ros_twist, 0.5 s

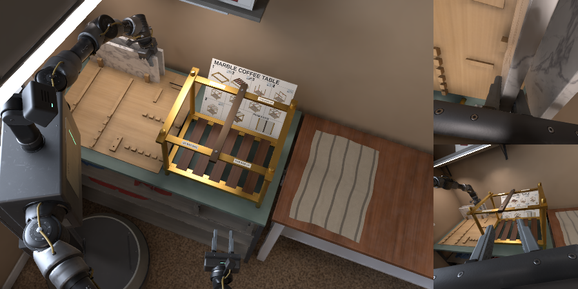R 582 -276 482, 22 96 -14, 97 -23 -1, 40. L 430 740 161, 16 -10 -98, 50 86 0, 16. Base. Camera 414 -685 1849, 13 47 -87, 98 -17 5

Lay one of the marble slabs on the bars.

right_twist: {linear: {x: 0.000, y: 0.000, z: 0.000}, angular: {x: 0.00, y: 0.00, z: 0.00}}
right_gripper: {position: 0.040}
left_twist: {linear: {x: 0.037, y: -0.021, z: 0.111}, angular: {x: -0.15, y: -0.26, z: 0.00}}
left_gripper: {position: 0.000}
cmd_vel: {linear: {x: 0.000, y: 0.000}, angular: {z: 0.002}}
